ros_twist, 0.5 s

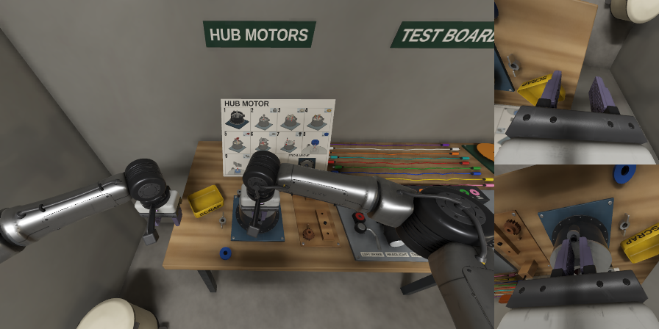R 532 -34 114, 0 0 -100, 1 100 0, 13. L 522 227 100, 0 0 -100, 1 100 0, 48. Base. Head 0 46. Camera 241 0 610, 70 0 -72, 0 -100 0

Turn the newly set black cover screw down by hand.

right_twist: {linear: {x: -0.056, y: -0.018, z: 0.002}, angular: {x: 0.00, y: 0.00, z: 0.00}}
right_gripper: {position: 0.013}
left_twist: {linear: {x: 0.000, y: 0.000, z: 0.000}, angular: {x: 0.00, y: 0.00, z: 0.00}}
left_gripper: {position: 0.048}
cmd_vel: {linear: {x: 0.000, y: 0.000}, angular: {z: 0.000}}
head: {pan: 0.00, tilt: 0.00}
